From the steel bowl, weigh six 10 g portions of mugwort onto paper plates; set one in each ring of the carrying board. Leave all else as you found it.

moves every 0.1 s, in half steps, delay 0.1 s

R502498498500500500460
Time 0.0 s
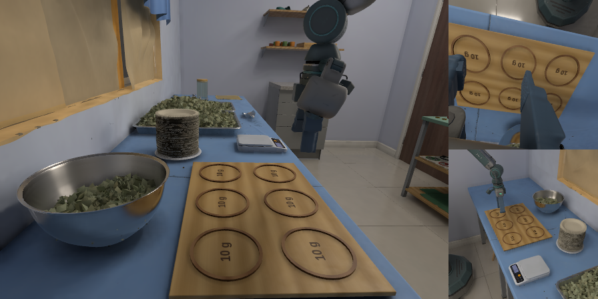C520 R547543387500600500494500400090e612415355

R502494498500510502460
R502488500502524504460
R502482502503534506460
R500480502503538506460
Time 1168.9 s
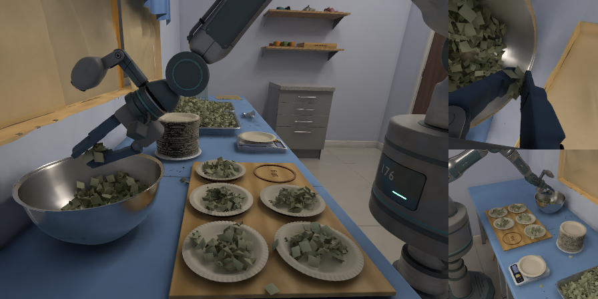C520 R431541363420559489442419492013e551436381

hold
hold
hold
hold
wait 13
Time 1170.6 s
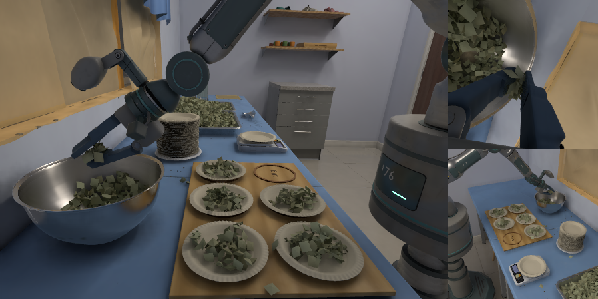C520 R431540363420559489442419492013e551436381

hold
hold
hold
hold
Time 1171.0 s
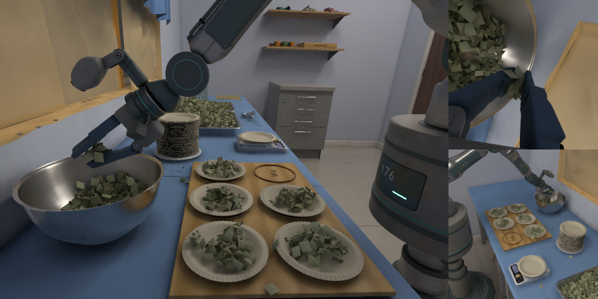C520 R431541363420559489442419492013e551436381

hold
hold
hold
hold
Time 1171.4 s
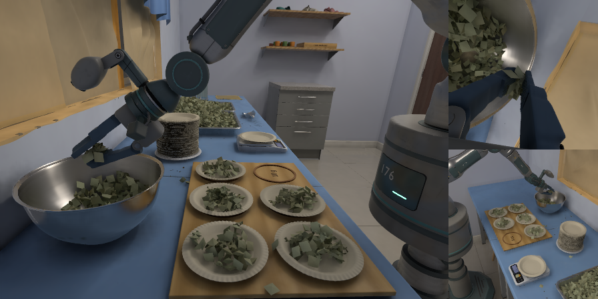C520 R431541363420559489442419492013e551436381

hold
hold
hold
hold
hold
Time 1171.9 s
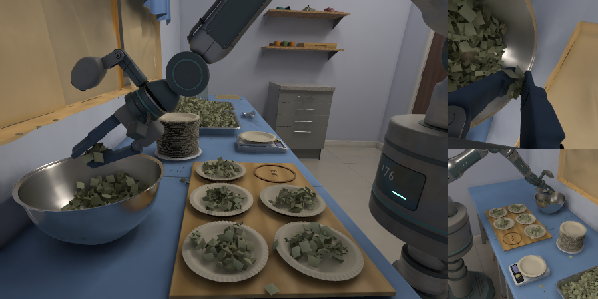C520 R431541363420559489442419492013e551436381

hold
hold
hold
hold
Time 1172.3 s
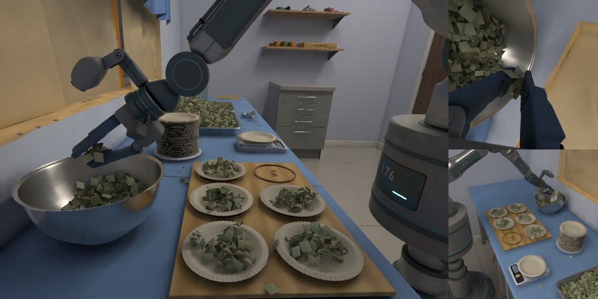C520 R431541363420559489442419492013e551436381

hold
hold
hold
hold
hold
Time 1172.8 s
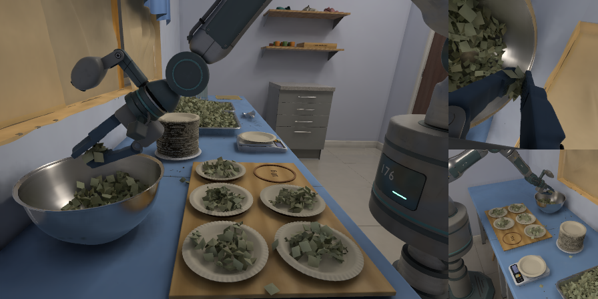C520 R431541363420559489442419492013e551436381

hold
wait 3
R502494512
R505490525500502500500
R508486545500506500500
